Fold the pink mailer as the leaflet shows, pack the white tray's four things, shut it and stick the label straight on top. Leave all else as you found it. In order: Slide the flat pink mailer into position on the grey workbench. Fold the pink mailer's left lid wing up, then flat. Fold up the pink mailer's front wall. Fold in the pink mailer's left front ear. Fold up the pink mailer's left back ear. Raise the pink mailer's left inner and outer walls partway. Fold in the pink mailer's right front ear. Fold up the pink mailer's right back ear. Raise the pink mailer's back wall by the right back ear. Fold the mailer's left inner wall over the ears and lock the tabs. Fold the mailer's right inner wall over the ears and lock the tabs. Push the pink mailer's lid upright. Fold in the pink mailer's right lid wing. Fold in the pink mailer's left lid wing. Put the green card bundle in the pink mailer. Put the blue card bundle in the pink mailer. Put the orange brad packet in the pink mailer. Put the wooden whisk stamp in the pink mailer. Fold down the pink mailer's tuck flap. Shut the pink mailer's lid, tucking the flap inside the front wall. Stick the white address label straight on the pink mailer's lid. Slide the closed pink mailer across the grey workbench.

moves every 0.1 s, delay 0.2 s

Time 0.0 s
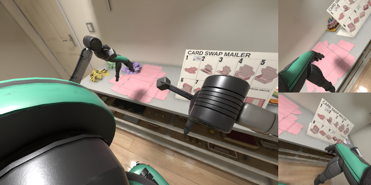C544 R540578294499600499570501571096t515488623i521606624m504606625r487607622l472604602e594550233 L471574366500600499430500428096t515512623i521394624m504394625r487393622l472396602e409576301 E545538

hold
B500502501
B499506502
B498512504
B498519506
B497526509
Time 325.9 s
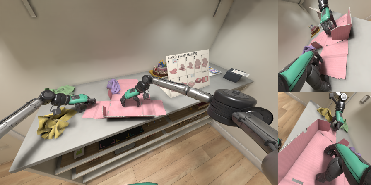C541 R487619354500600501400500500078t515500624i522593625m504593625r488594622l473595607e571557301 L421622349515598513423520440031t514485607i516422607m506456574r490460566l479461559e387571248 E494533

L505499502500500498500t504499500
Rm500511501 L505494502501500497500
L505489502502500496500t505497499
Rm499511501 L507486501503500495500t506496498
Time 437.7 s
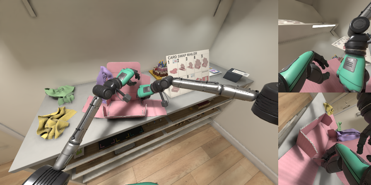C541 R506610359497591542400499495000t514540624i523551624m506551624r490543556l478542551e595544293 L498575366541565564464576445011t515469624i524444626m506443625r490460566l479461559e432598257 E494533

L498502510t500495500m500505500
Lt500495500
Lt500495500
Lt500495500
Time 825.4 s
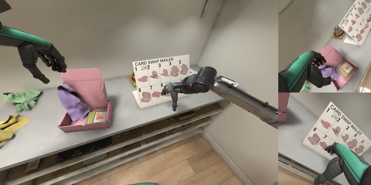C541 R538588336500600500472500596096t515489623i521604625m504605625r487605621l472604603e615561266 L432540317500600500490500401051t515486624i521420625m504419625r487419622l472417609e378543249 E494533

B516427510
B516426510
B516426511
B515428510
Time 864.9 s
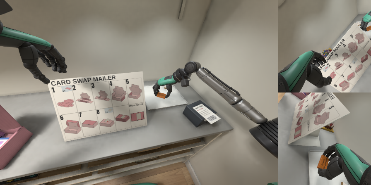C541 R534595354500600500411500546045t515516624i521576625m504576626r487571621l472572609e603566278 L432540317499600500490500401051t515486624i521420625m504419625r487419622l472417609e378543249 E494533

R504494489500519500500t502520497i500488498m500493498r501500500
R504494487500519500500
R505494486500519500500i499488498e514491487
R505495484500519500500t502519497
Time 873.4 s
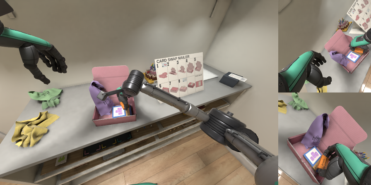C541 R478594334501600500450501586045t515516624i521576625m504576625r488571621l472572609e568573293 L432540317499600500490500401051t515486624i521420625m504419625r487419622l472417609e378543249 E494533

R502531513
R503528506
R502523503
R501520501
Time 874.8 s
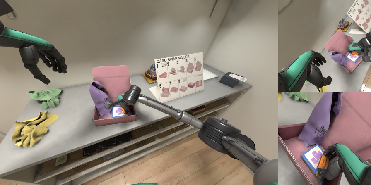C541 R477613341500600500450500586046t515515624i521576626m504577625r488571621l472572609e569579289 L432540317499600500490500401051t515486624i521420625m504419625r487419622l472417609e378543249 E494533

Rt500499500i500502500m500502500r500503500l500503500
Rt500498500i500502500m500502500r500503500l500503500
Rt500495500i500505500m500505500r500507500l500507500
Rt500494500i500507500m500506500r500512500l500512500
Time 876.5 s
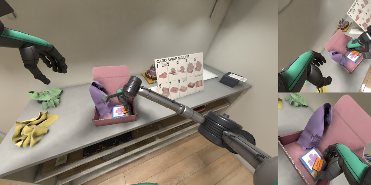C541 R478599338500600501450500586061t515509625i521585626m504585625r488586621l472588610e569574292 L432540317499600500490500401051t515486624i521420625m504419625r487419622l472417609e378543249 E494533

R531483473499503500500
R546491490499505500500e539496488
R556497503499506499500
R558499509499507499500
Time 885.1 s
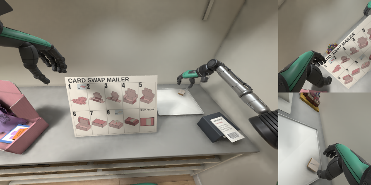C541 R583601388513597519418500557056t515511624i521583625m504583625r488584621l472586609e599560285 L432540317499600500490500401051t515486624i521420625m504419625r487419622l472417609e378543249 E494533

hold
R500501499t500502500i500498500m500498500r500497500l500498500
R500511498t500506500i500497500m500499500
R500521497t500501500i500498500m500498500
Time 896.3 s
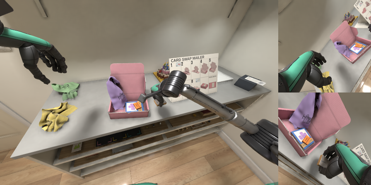C541 R520589334523597508466500594034t515523624i521572625m503573625r488569621l472569609e593572283 L432540317499600500490500401051t515486624i521420625m504419625r487419622l472417609e378543249 E494533

R445502499500495501500e457502520
R445501499501495501500
R448502501501495501500
R457507508500496501500
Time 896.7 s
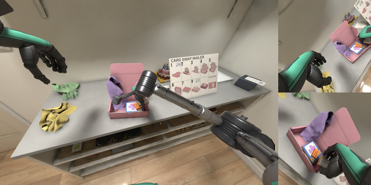C541 R496590334522597510459500591034t515523624i521572625m503573625r488569621l472569609e574573291 L432540317499600500490500401051t515486624i521420625m504419625r487419622l472417609e378543249 E494533

R470513516500497501500
R484519523
R495524525
R501528519
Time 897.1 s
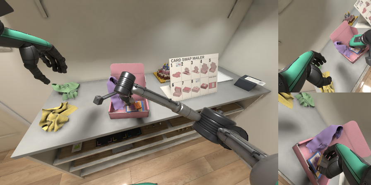C541 R483595340522597511455500589034t515523624i521572625m503573625r488569621l472569609e563573294 L432540317499600500490500401051t515486624i521420625m504419625r487419622l472417609e378543249 E494533

R503530510
R503527504
R502522502
R501518501e504503497
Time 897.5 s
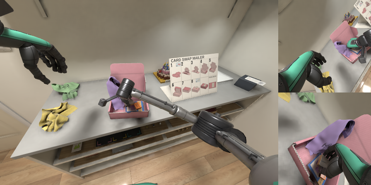C541 R483606345522597511455500589034t515523624i521572625m503573625r488569621l472569609e563577292 L432540317499600500490500401051t515486624i521420625m504419625r487419622l472417609e378543249 E494533

R501516500
R501510500
Rt503528491i499484496m501491498r500498500l500499500
hold
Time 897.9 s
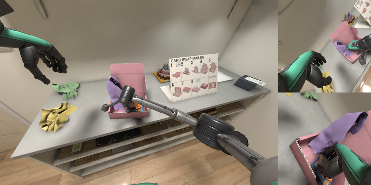C541 R483613345521597511455500589034t515523624i521572625m503573625r488569621l472569609e564578291 L432540317499600500490500401051t515486624i521420625m504419625r487419622l472417609e378543249 E494533

hold
R500500500t502525493i500486497m501492498r500499500l500501500
Rt500512497i500494499m500498499r500504500l500506501
Rt499496500i500504500m500505500r500508501l500512501
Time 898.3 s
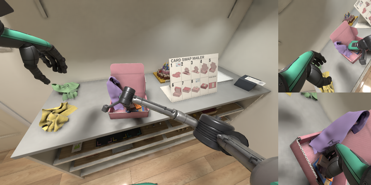C541 R483613345521597511455500589034t516523624i521572625m504573625r488569621l472568609e564578291 L432540317499600500490500401051t515486624i521420625m504419625r487419622l472417609e378543249 E494533

R500500500t499491500i500507500m500507500r499511500l501512500
Rt499489501i500507500m500506500
Rt500493500r500504500
Rt500498500i500501500m500501500
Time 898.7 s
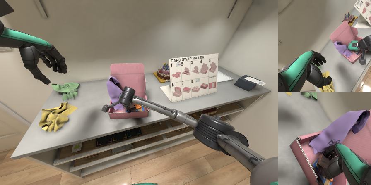C541 R483613346521597511455500589049t515515624i521579626m504579625r487579621l473581609e564578291 L432540317499600500490500401051t515486624i521420625m504419625r487419622l472417609e378543249 E494533

R500493499
R500485499
R500478500
R501477500
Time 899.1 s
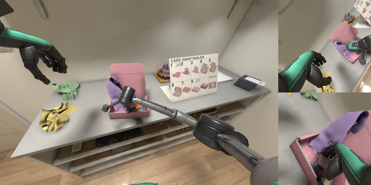C541 R483611345521597511455500589052t515513624i521580626m504581625r488581622l473582609e564577291 L432540317499600500490500401051t515486624i521420625m504419625r487419622l472417609e378543249 E494533

R502474498
R505469496500502502500
R513466492501505506500
R521465487502509511500
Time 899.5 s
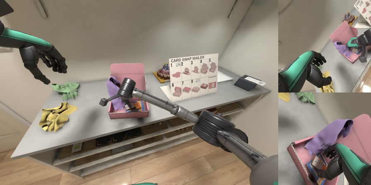C541 R484600345520597511456499590052t515513624i521580626m504581625r488581622l473582609e564575293 L432540317499600500490500401051t515486624i521420625m504419625r487419622l472417609e378543249 E494533

R525468484502511513500e527502493
R526470484502511513500
R523474486502509511500
R517480488501508509500
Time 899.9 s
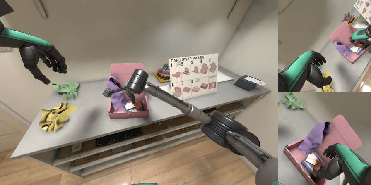C541 R493586339505599512469490595052t515513624i521580626m504581625r488581622l473582609e574575291 L432540317500600500490500401051t515486624i521420625m504419625r487419622l472417609e378543249 E494533

R510488493501505506500
R504495497
hold
hold
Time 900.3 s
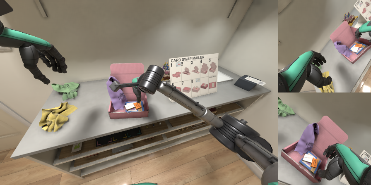C541 R497580336496599514478485596052t515513624i521580626m504581625r488581622l473582609e578576288 L432540317500600500490500401051t515486624i521420625m504419625r487419622l472417609e378543249 E494533

R496492509t500504500i500496500m500496500r500496500l500497500 L502511507499501495500
R492484519499501500500t500506500i500495500m500495500r500495500l500496500 L504524516498503490500
R488475528499502500500i500495500m500495500r500495500l500496500 L505536524496504486500
R485469533500502500500t500504500i500496500m500495500r500496500l500496500 L505542529496504483500
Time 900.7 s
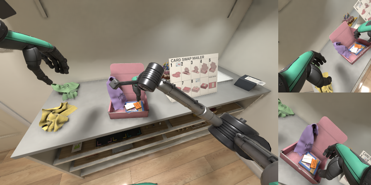C541 R496577340497599513478486597046t515516624i521577626m504577625r488577622l473579609e575574291 L433545320506600498488499401052t515486624i521420625m504419625r487419622l472417609e378545248 E494533

R484464535500502500500t500504500m500499500 L507546531496504481500
R484462535500503500500t501517497i500490498m500496499 L507548531496504481500
R485462535500503500500t500501500i500498500m500499500 L508548532496505481500
R484464535500504500500i500502500e475460516 L508549532496505480500
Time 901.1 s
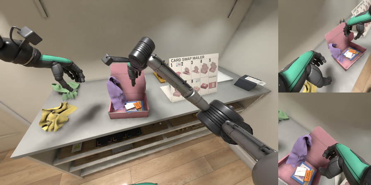C541 R489563354498599512481487597032t515525624i521571625m504573625r488574622l473576609e563564299 L437563332531595490481496402052t515486624i521420625m504419625r487419622l472417609e380555247 E494533

R482471538500505500500e480451514 L508549532496504480500
R482478539500505500500e479453510 L508550532496504481500
R485488535501505500500e477468504 L508549532496505481500
R488498528501504500500 L508549532496505480500
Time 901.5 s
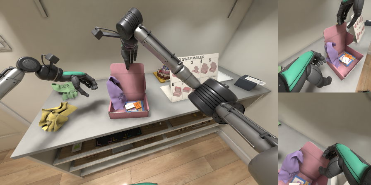C541 R482551369499599511487489599036t515522624i521572625m504572625r488574622l473576609e553546304 L441582345554582481473496404052t515486624i521420625m504419625r487419622l472417609e387566252 E494533

R493501516501503501500 L508547531496504481500
R498501506 L509545529496503483500
L511538525497503485500
L513531520498504488500
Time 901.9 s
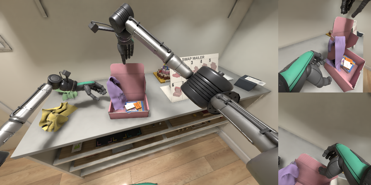C541 R479551376499599511492489599036t515521624i521573625m504572625r488574622l473576609e547541304 L445602357573563472466498406052t515486624i521420625m504419625r487419622l472417609e402575264 E494533

L519520512499504493500
L524508505500504497500
L522502498500504500500
L516500495500504500500
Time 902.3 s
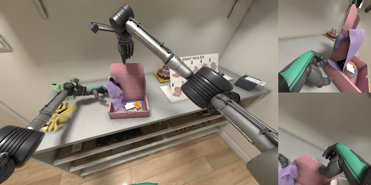C541 R479551377499599511492488599036t515521624i521573625m504572625r488574622l473576609e547541304 L452610362578553466460500408052t515486624i521420625m504419625r487419622l472417609e415572275 E494533

L508500495
L503499498500501500500
hold
hold
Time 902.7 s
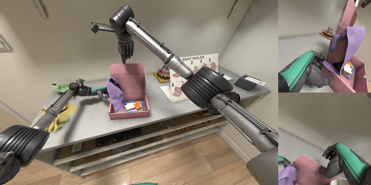C541 R479551377499599512492488599036t515521624i521573625m504572625r488574622l473576609e547541304 L456611361577553463457500410052t515486624i521420625m504419625r487419622l472417609e416573275 E494533

R500508498t500501500i500499500m500498500r500498500l500499500
R500516496501499500500i501500500m500499500r500496500l500496500
R501520495t501512498i500495499m500497499
R501519495501499500500t500502500i500499500m500498500l500499500
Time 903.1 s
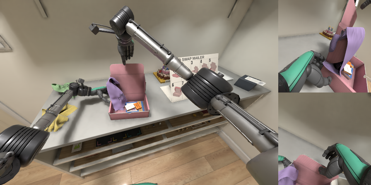C541 R479554376499599512491488599035t515522624i521572625m504571625r488572622l473574609e548544304 L456611361577553463457500410052t515486624i521420625m504419625r487419622l472417609e416573276 E494533

R500519495501499500500t500506499i500497500m500498500l500499500
R500518496502499500500t501518495i500490498m500494499
R500511497501499500500t500499500i500500501m500499500
Rt500492502i500502501
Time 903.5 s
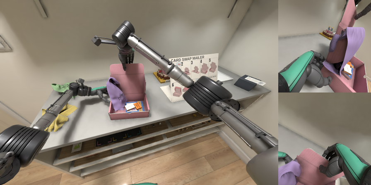C541 R479562374499599514490486598019t515533623i521566624m504568625r488570622l473572609e551550303 L456610361577553463457500410052t515486624i521420625m504419625r487419622l472417609e416573276 E494533

hold
hold
Rt500502500i500497500m500498500r500497500l500497500
Rt500505500i500495500m500496500r500495500l500495500
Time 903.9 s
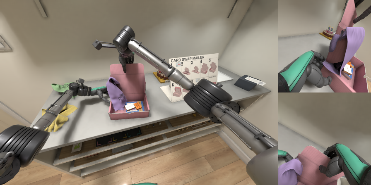C541 R479563374499599514489486598027t515526624i521568625m504568625r488570622l473572609e552550303 L456610361577553463457500410052t515486624i521420625m504419625r487419622l472417609e416573276 E494533

Rt500505500i500495500m500496500r500495500l500495500
Rt500504500i500495500m500496500r500495500l500495500
Rt500504500i500495500m500496500r500495500l500495500
Rt500504500i500494500m500496500r500495500l500495500
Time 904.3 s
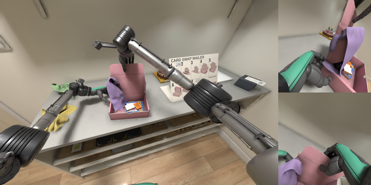C541 R479563374499599514489486598017t515531624i521563626m504564625r488564622l473566609e552550303 L456610361577553463457500410052t515486624i521420625m504419625r487419622l472417609e416573276 E494533

Rt500504500i500494500m500495500r500495500l500495500
Rt499504500i500494500m500495500r500495500l500495500
Rt499504500i500494500m500495500r500495500l500495500
Rt500504500i500495500m500495500r500495500l500494500
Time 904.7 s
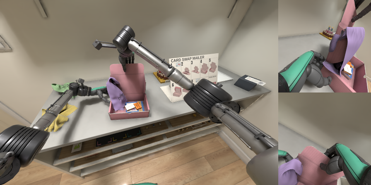C541 R479563374499599514489486598006t515536624i521555626m504558625r488557622l472559609e552550303 L456610361577553463457500410052t515486624i521420625m504419625r487419622l472417609e416573276 E494533

R500500499501500500500t500500499m500495500r500495500l500499500
R501501498508500501500t500503499i500497499m500501500r500495500l501499500 Li501500501
R501501495515500502500t502519493i499490496m500498498r500495500l501498499
R501501493518500502500t504534484i498483492m501494496r500496498
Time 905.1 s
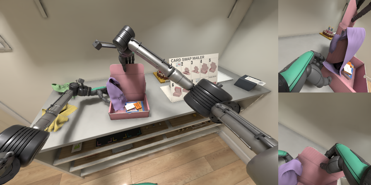C541 R479563374498598518489482598002t515535625i521552626m504553625r488552622l472556610e553552303 L457610361577553463457500410052t515486624i521419625m504419625r487419622l472417609e416573276 E494533

R501501492519500502500t506543476i497478489m501490495r501493496l500497499e520513496 Li500501500
R501502490520500502500r501492496e520512495
R501502487520500502500m500493496r502493497l501497499
R501502484519500502500t506540477
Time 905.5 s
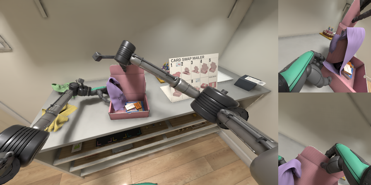C541 R479563371496590543490457590000t515538624i521550625m505551624r487551622l472555609e561557301 L456610361577553463457500410052t515486624i521419626m504419625r487419622l472417609e416573275 E494533

R501502484519501502500r502492496 Li500502499
R501503486520501502500r501493496
R501504489520500502500 Li500503499
R501505492520500502500 Li500503500
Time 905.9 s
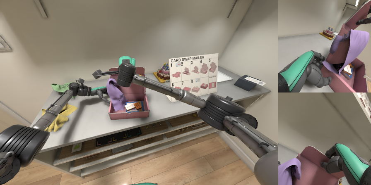C541 R480564366493575565492434575000t515538624i522550625m504551624r488551622l472555609e567563298 L456610361577553463457500410052t515486624i521419625m504419625r487419622l472417609e416573276 E494533

R501505493520501503500e507510494
R501505494521501503500e505509495
R501506495521501503500e503509495
R501506496520501502500 Li500503500
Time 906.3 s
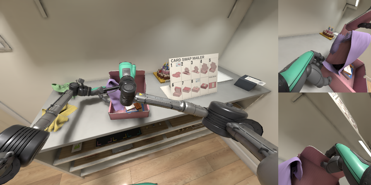C541 R480565363491555583494416554000t515539624i522550626m504551624r488551622l472555609e571567296 L456610361577553463457500410052t515486624i521419625m504419625r487419622l472417609e416573276 E494533

R501506496520501502500
R501507496520500503500 Li501504500
R501508496520500503500
R501510496520501503500
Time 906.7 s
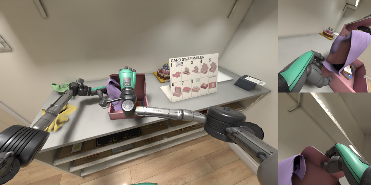C541 R480566362490530595496405530000t515539624i522550626m504551624r488552622l472555609e571571294 L456610361577553463457500410052t515486624i521419625m504419625r487419622l472417609e416573275 E494533

R500512497520501503500 Li500503500
R500517498517500502500
R500520500513500502500e486506499
R500516500508500501500t506537478i497476487m501491495r501491495l501497499
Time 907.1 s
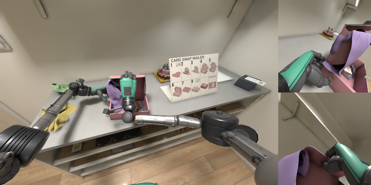C541 R480570360489504599499400504000t515540624i522551626m504552624r487552622l472555609e568575292 L456610361577553463457500410052t515486624i521420625m504419625r487419622l472417609e416573276 E494533

R500509501 Li500502500
hold
hold
hold
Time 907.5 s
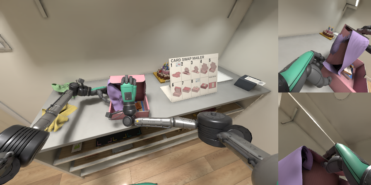C541 R480572360489496599500400496000t515540624i521552626m505552624r487552622l473552608e565576292 L456610361577553463457500410052t515486624i521420625m504419625r487419622l472417609e416573276 E494533

L500500500
R500503501498501500500t504531485i498480491m500493497r502494497
R501497501491501500500t501513496i499492497m500497499r501498499
R501490500484501499500t500499500i500501500m500501500r499500500
R501487501480501498500r499501500l500502500
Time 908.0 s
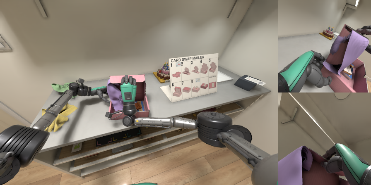C541 R480572360490500599500400500000t515540624i521552626m505553624r487552622l473552608e566575292 L456610361577553463457500410052t515486624i521420626m504419625r487419622l472417609e416573276 E494533

R501487502480501498500t500499499i500502500m500502500r500502500
R500487502480501499500t500499500i500502500m500502500r500502500l499503500e507492503 Li500501499
R501486499480500499500t500496500i500507500m500505500r500505500l498506500e505490504
R501482490481500498500t500489500i500512499m500512501r500512499l499513500e505491504
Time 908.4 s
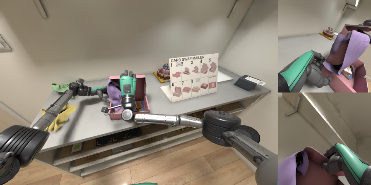C541 R481568361491528596497404528002t515537624i521554626m505555624r487555622l473555608e570573293 L456610361577553463457500410051t515486624i521421625m504419625r487419622l472417609e416573275 E494533

R502477480483500498500t500484500i500516499m500516501r501516500l500518500e503492504 Li500499500
R502477478483500499500t500486500i500515500m499515501r501512500l500515501 Li500498501
R501480482482500499500i500509500m499508500r501509500l500509500
R500487490481500498500
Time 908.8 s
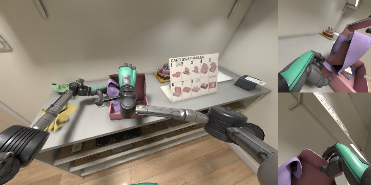C541 R481561354492552585495415552034t515522624i521571625m505571625r487570622l472574609e572570294 L456610361577553463457500410051t515486624i521420625m504419625r487419622l472417609e416573275 E494533

R499492498480500498500m500501500r500503500
R499496503480500498500l500501500
R499497505480500498500e488489508
R499498506480500498500
